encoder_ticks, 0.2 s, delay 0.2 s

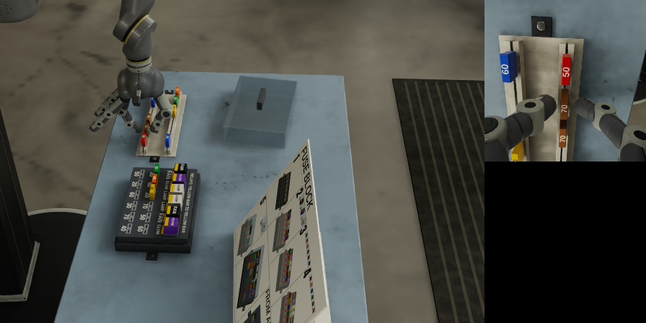R joints -17 64 -31 131 102 34 66, 384 -92 895, 0 0 -100, -100 9 0, 20, tips 0 -23 176, 30 125 157, 0 21 178, -30 124 157. Torso joints 995. Camera 574 -1607 2027, 3 77 -64, 100 -4 0
1852,2772,1701,3537,3208,2431,2799,20,0,-23,176,30,125,157,0,21,178,-30,124,157,995

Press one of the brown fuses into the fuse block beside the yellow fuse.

1852,2772,1701,3537,3208,2431,2800,7,0,-16,176,30,125,157,0,14,178,-30,124,158,995
